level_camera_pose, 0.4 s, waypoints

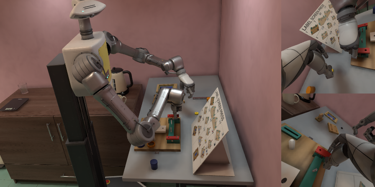R 129 855 1324, -2 100 0, 16 1 99, 8, tips 17 34 122, 18 69 123, 7 49 67, -11 46 60. L 217 770 1412, 0 100 0, -55 0 83, 17, tips 16 -27 122, 18 -74 123, 7 -47 80, -11 -43 71. Base. Camera 922, -5 45 89, 99 11 0
R532714581498600500516501599008t500500500i500500500m500500500r500500500 L554692603500600500445500583017t500500500i500500500m500500500r500500500 B500500500

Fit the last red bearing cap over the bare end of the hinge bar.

R532716581497600500516501599000t501512496i502487495m500499501
